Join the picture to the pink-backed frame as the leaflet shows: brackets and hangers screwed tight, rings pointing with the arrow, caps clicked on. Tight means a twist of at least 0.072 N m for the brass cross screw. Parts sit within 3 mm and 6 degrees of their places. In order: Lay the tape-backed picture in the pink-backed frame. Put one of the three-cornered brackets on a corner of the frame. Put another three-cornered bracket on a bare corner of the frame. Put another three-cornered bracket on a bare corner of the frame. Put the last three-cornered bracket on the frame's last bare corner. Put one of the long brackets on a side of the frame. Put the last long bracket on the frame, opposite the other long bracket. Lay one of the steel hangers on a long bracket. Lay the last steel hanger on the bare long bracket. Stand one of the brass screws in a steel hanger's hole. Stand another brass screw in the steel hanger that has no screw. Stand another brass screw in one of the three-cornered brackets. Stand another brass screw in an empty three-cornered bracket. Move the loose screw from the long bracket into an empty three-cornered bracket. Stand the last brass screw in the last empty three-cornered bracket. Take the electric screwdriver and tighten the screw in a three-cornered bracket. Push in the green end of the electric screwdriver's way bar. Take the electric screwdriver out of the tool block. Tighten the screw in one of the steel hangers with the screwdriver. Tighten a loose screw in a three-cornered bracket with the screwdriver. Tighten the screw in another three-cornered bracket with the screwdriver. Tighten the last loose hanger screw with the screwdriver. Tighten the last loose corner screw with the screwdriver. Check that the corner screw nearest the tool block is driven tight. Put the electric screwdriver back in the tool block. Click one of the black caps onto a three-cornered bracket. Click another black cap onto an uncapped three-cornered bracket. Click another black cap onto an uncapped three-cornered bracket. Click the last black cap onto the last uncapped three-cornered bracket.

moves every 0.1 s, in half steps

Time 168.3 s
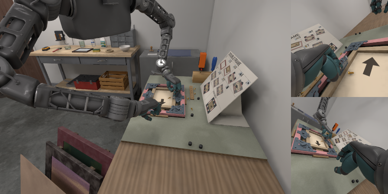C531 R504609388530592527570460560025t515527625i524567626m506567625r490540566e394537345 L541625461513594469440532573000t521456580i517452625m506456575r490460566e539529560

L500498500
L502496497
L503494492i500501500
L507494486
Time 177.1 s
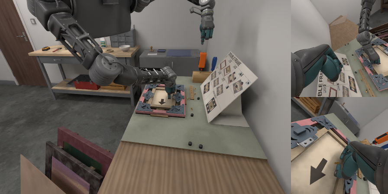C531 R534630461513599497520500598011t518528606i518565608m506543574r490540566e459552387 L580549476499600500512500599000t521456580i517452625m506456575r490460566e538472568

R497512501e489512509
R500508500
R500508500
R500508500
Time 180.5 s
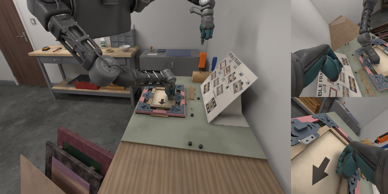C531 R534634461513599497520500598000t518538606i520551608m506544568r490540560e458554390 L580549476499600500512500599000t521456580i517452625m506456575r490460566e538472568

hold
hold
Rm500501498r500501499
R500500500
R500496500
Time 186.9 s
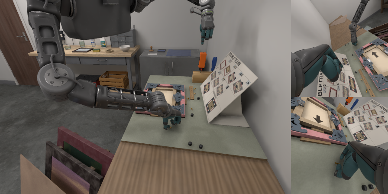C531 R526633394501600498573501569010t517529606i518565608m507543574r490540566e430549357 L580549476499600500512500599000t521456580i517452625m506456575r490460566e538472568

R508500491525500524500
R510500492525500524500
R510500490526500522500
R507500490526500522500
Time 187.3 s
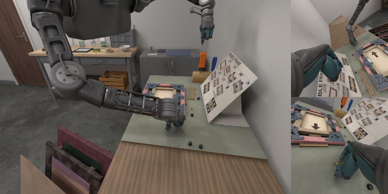C531 R527633393485597516573500569010t517529606i518565608m507543574r490540566e438549361 L580549476499600500512500599000t521456580i517452625m506456575r490460566e538472568

R506502492521500522500
R508502496518500520500
R505500496513500513500
R502500497
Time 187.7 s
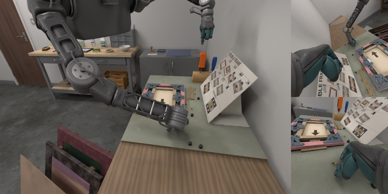C531 R528633392472591529573500569010t517529606i518565608m507543574r490540566e448549367 L580549476499600500512500599000t521456580i517452625m506456575r490460566e538472568

hold
hold
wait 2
R499500502
R496502502500498500500
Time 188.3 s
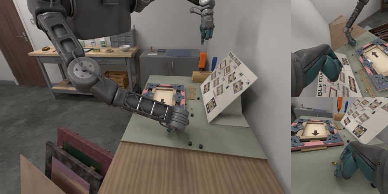C531 R528633392472591529573501569010t517529606i518565608m507543574r490540566e448548367 L580549476499600500512500599000t521456580i517452625m506456575r490460566e538472568

R494502505500496500500
R491504506500496500500
R491504506500496500500
R491504506500496500500
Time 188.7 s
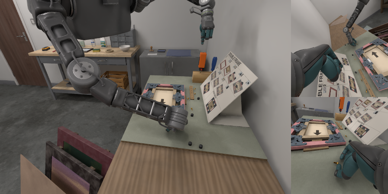C531 R526634393471591529571501571010t517529606i518565608m507543574r490540566e447549367 L580549476499600500512500599000t521456580i517452625m506456575r490460566e538472568

R494504505500496500500
R495506504500496500500
R498508503
R499508502
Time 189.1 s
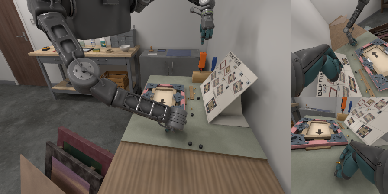C531 R525635394470591528569501572010t517529606i518565608m507543574r490540566e447549368 L580549476499600500512500599000t521456580i517452625m506456575r490460566e538472568

R500508500
R500508500
R500508500
R500508500
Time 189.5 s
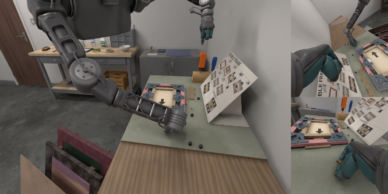C531 R525636394470591528569500572010t518529606i518565607m507543574r490540566e448550369 L580549476499600500512500599000t521456580i517452625m506456575r490460566e538472568

R500500500
Ri500500501
hold
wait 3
Rt500505500i500495500
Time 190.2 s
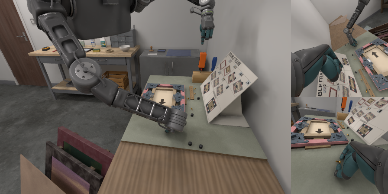C531 R525636394470591528569500572010t517529606i518564608m507543574r490540566e448550369 L580549476499600500512500599000t521456580i517452625m506456575r490460566e538472568

hold
R497502501i500495500
Rt500502500i501495500
Ri501495500
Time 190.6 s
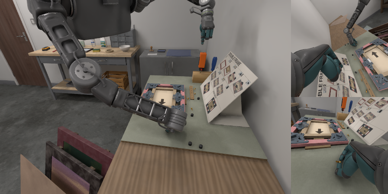C531 R525636394470591528569500572002t517534606i518559608m507543574r490540566e448550369 L580549476499600500512500599000t521456580i517452625m506456575r490460566e538472568

Rt500502500i501495500
Rt500503500i500495500
R499504502i499500500
Rt500500499i500498499
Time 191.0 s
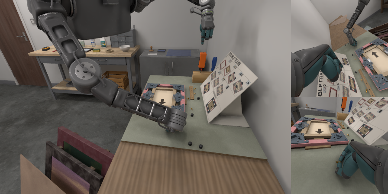C531 R525636394470591528569500572000t517536606i519555608m507543574r490540566e448550369 L580549476499600500512500599000t521456580i517452625m506456575r490460566e538472568

R498502499t501502498i501497498m500500497r500500497
hold
Rt500503499i500496499m500500497r500500497
R500502500t500502500i500498500m500500497r500500497
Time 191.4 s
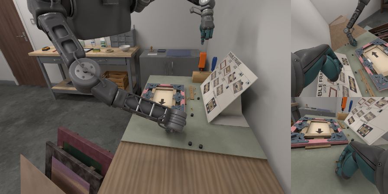C531 R525636394470591528569501572000t518536605i519554607m507543571r490540563e448550369 L580549476499600500512500599000t521456580i517452625m506456575r490460566e538472568

Rt500501500m500500497
Rt500502499i500498499m500500497r500501498
hold
Rt500503499i500497499m500501498r500501499
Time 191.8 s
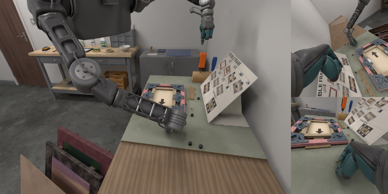C531 R525636394470591528569500572000t518535606i519554607m507543567r490541560e448550369 L580549476499600500512500599000t521456580i517452625m506456575r490460566e538472568

Rr500501498
Rm500501498
Rr500501498
hold
hold
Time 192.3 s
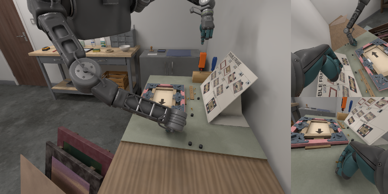C531 R525636394470591528569500572000t518535606i519554608m507545565r490542558e448550369 L580549476499600500512500599000t521456580i517452625m506456575r490460566e538472568

R498496499 L515516503498494499500
R498490499 L527534506497488501500
R500484500 L513556516494480501500
R502478501t500502499i500498499m500500501r500500501 L489570527493474500500
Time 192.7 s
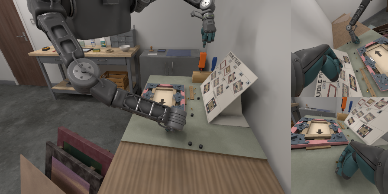C531 R525634394470591528569501572000t518535606i519554608m507545565r490542557e447550368 L583556477498600498504502600000t521456580i517452625m506456575r490460566e538474568

R499476502m500499502r500499502 L461580536491468499500
R499476502 L443580541489466498500
R501470506498500496500 L430576542489464498500
R506462516494500491500 L423572542489464498500
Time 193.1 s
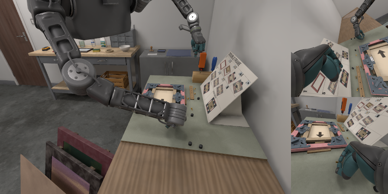C531 R525629395471592527569500572000t517535606i519554608m507544567r490541559e444549364 L573572485501600491480509598000t521456580i517452625m506456575r490460566e532470571

R507460529487498487500 L425568539491466496500
R506462541482498483500 L426564537491468496500
R508466552480498479500 L424564538493468496500e451542532
R510472557478498475500 L418566536492466497500e455544527
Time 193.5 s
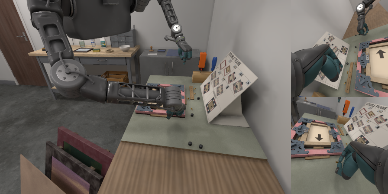C531 R527621402482597516568501573000t517535606i519554608m507544567r490541559e438547359 L558585492507599485457516589000t521456580i517452625m506456575r490460566e522476578

R512478564476498472500 L413568535491466496500e483534515
R513484567476498472500 L412568537492466494500e529530493
R513488567476498472500 L410566536492466494500e581536470
R514490565476498472500 L414562534493466493500e611562450
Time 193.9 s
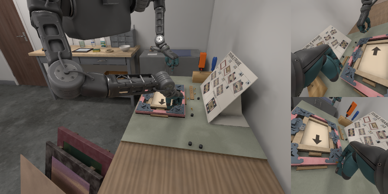C531 R531618414501600498567500574000t517535606i519554608m507544567r490541559e437548359 L540599500515597482438523574000t521456580i517452625m506456575r490460566e527484577

R512492564476496472500 L417560530493468493500e622598428
R512494564475496473500 L417560530495468494500e608632412
R512496564475498473500 L422554527497472493500e572640419
R514498565476498472500 L428546521499478494500e527628439
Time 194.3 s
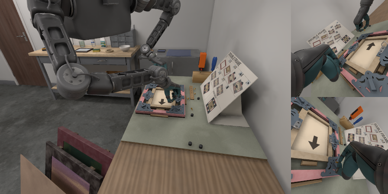C531 R534616427521596481566500575000t517535606i519554608m507544567r490541559e438553365 L523611506523595481424530558000t521456580i517452625m506456575r490460566e548508562

R511500566476498472500 L449532514499484497500e501586467
R513500567474498470500 L477518506
R514504568475498469500t500503499i500497499m500500501r500500501 L497506501501498498500
R514506568475498469500t500504499
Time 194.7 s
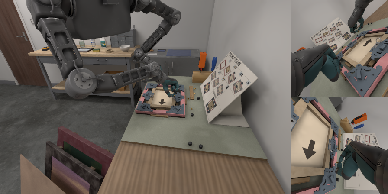C531 R538616441540585466565500576000t517535606i519554608m507544567r490541560e438561378 L517615508526595482421531552000t521456580i517452625m506456575r490460566e548519557

R514508565474498470500i501497498m500501500r500500499e501530570 L502500501
R514510565474498470500t501505498i501496498m500501498e504524573
R514516561477498473500i501497499r500501498e503520570
R511522556481498478500
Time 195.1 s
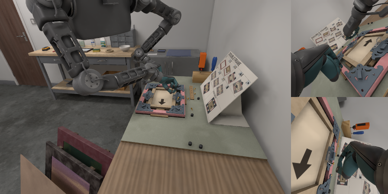C531 R541618454556568453564500577000t518539605i520551607m507545566r490542559e438566392 L517615508526595483421531553000t521456580i517452625m506456575r490460566e548519557

R507526539487498484500i500498499
R504520522492498490500t500502499i500497499
R501512506
R500502500500500500500t500503499m500500499
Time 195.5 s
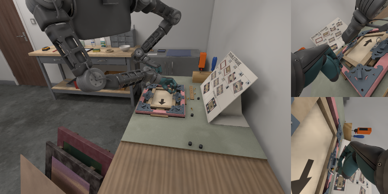C531 R542621459562560450563500578000t517539605i519550607m507545565r490542558e438568400 L517615508526595483421531553000t521456580i517452625m506456575r490460566e548519557

Rr500500499
Rt500502500i500499500r499500500
R500500500m500500501r500500501
Rt500498500i499504500m500500502r500499503
Rt501493500i499510500m500497505r500498506
